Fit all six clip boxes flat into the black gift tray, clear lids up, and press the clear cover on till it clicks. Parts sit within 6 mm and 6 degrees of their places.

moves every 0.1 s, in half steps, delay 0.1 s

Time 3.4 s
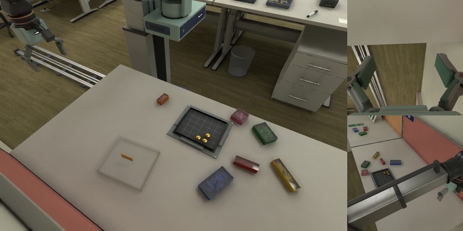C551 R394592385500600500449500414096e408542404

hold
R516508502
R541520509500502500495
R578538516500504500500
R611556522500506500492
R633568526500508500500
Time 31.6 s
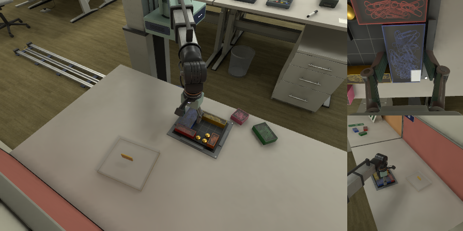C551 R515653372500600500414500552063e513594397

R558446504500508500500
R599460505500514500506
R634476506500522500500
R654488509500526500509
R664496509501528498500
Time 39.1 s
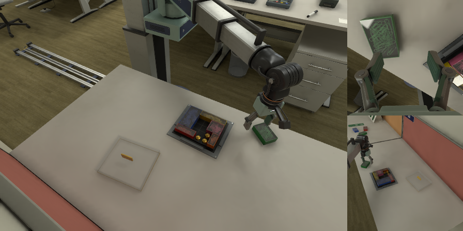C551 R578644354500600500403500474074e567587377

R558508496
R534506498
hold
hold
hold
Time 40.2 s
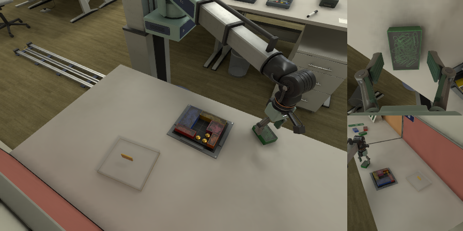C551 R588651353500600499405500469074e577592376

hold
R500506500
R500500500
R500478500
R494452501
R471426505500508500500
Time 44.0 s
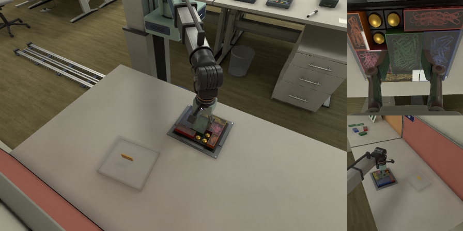C551 R525650362499600500414499551056e522592386

hold
R500486500
R500462500
R488440493500504500500
R466428482500508500500
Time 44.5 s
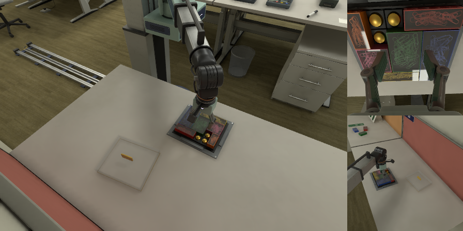C551 R525648361499600500414500551063e522590386

R435436466500528500491
R403456449500554500500
R378478435500576500485
R363492426500586500500
R355500423500588500493
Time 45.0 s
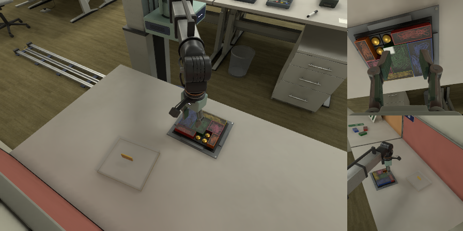C551 R511637354500600500429500571048e510581379

R351502422500588500500
R349504421500586500494
R349504421500586500500
R351504422499586502494
R352502423499584502500
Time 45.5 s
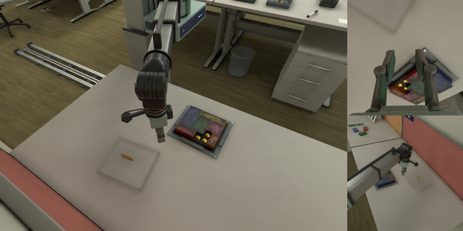C551 R482637339500600501482499598035e484581363

R369502431499574502500
R392502443499560502500
R426502462500542500500
R459500479
R482500491500510500497
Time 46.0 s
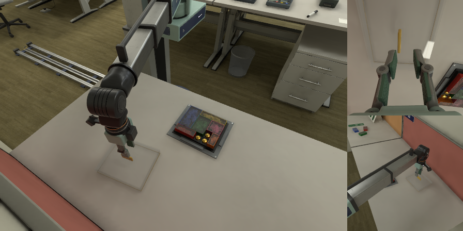C551 R457638326500600500530500595028e462582350

hold
hold
R500500500
hold
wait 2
R503520500499504502500
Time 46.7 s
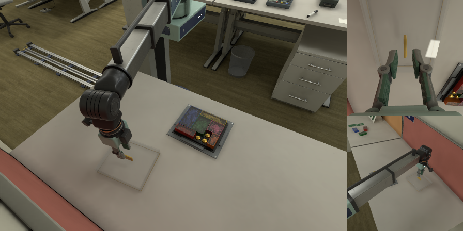C551 R455638324500600500535500594025e460582349

R503540500499508502500
R503550500
R501550498
R500544500
R500540500500500500475
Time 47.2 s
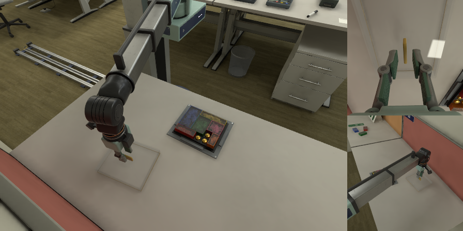C551 R456644324500600500538500593025e461587349

R500528500
hold
hold
hold
hold
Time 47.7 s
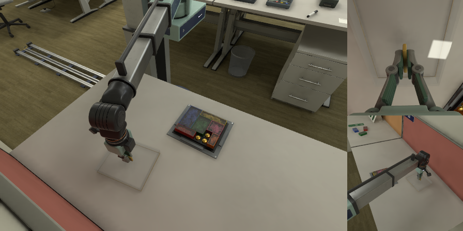C551 R456650324500600500538500593005e461592349

R500498500
R500476500
R505448504
R531424516500502500500
R563416533500504500500
R599434552500506500500
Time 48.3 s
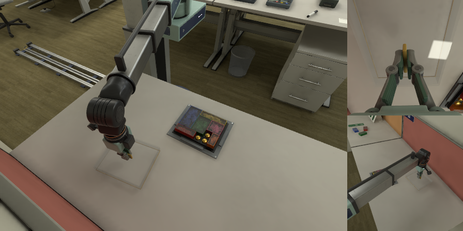C551 R457643325500600500538500593005e462587349

R623460566500508500500
R639482575500510500500
R645494580501510498500
R648498580501512498500
R648500580501510498500
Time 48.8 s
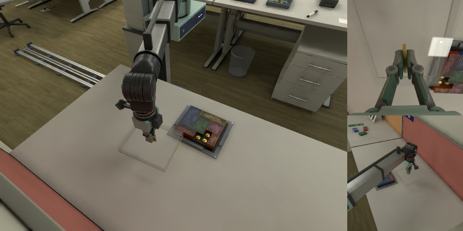C551 R480635337499600500543501590005e483579362

R650500581500510500500
R648502580500510500500
R639508575500510500500
R625514567501508498500
R602518555
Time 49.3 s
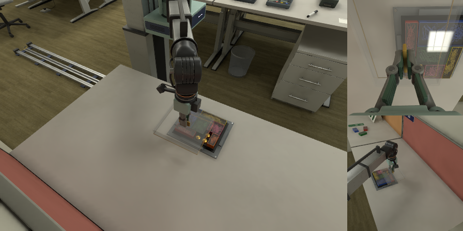C551 R510635353499600500550501587005e509580378

R577518544
R548514526
R525508514
hold
hold
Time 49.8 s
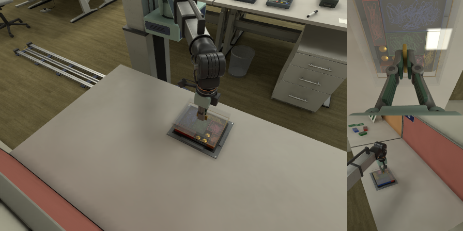C551 R525639361500600500551500586005e521582386

hold
hold
R500504500499500502500
R501510498
R501522498
R501530498
